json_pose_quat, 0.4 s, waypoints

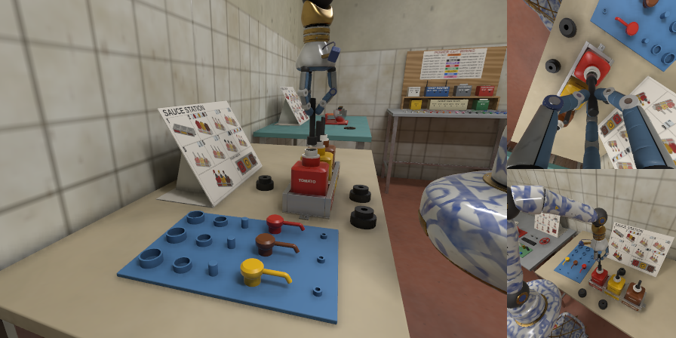R 447 -171 262, 0 0 -100, 100 5 0, 9, tips 0 -11 147, 12 7 147, -10 7 146. Base. Camera 346 524 314, 34 -90 -29, -94 -35 -2
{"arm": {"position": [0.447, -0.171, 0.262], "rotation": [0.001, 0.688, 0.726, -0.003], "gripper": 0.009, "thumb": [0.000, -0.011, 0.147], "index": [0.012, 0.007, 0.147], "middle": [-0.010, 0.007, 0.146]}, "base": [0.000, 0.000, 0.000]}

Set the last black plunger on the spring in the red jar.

{"arm": {"position": [0.447, -0.172, 0.240], "rotation": [0.005, 0.688, 0.726, 0.008], "gripper": 0.000, "thumb": [0.001, -0.004, 0.143], "index": [-0.001, 0.000, 0.140], "middle": [-0.001, 0.002, 0.141]}}
